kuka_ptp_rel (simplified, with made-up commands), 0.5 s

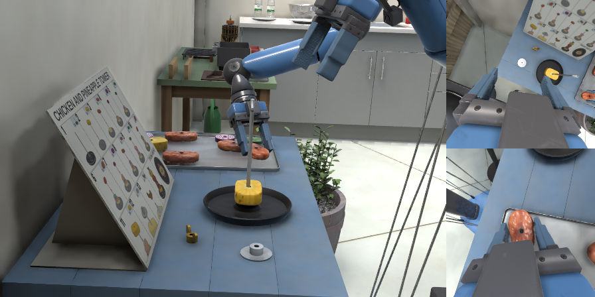R joints 12 20 51 35 -91 -122, 483 -169 45, -16 62 -77, 97 25 0, 55. L joints 17 8 128 6 -109 -8, 504 325 338, 46 5 -88, 10 -100 0, 94. Torso joints 820. Base. Camera 778 1197 474, -14 -94 -30, -99 14 3

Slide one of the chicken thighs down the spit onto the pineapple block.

R: PTP_REL {A1 -3.84, A2 -3.06, A3 12.93, A4 2.30, A5 -4.35, A6 11.10}
R: GRIP(52.9)
L: PTP_REL {A1 -0.19, A2 0.05, A3 -0.05, A4 -0.14, A5 -0.01, A6 0.10}
